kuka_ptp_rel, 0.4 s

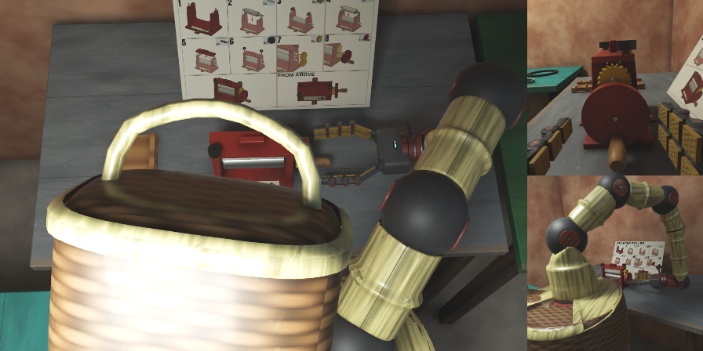R joints 46 52 36 80 56 91 11, 459 -110 73, 20 97 -10, 98 -21 -2, 97. Torso joints 256. Base. Camera -95 162 1414, 37 -10 -92, -25 -97 0

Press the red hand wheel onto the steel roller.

PTP_REL {A1 4.82, A2 -4.89, A3 -2.21, A4 0.56, A5 -6.28, A6 -2.23, A7 4.10}
GRIP(110.3)
